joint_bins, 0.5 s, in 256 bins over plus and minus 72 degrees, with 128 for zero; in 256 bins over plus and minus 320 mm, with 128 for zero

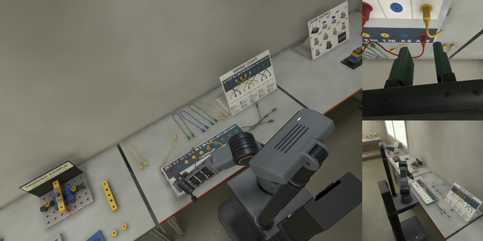R joints -68 30 112 -52 35 96, 315 400 145, 50 4 -86, -22 97 -8, 32. Torso joints 581. Base. Camera -132 478 1287, 55 -20 -81, -50 -85 -13

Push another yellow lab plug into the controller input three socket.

141 124 109 157 155 45 87 128 128 128 128
